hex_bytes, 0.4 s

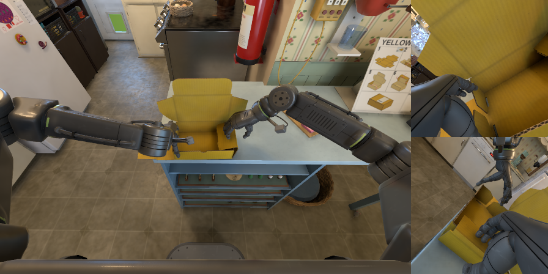R 114 465 357, -3 100 5, -100 -3 2, 45, tips 13 11 104, 18 69 106, 4 68 105, -10 68 102, -23 70 92. L -101 476 342, 13 99 10, 16 8 -98, 81, tips 12 19 99, 18 -94 102, 4 -99 100, -10 -99 98, -24 -95 80. Base. Head 0 52. Camera 1343, 0 80 60, 100 0 0

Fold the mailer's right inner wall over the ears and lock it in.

7E383C7BE50C7A38413DB7FF7AC80080082A7F48008697F080085680080084A7F37FB7D97FB82680680400080C8068038017FA8068097F47ED800800800800800800800800800800800
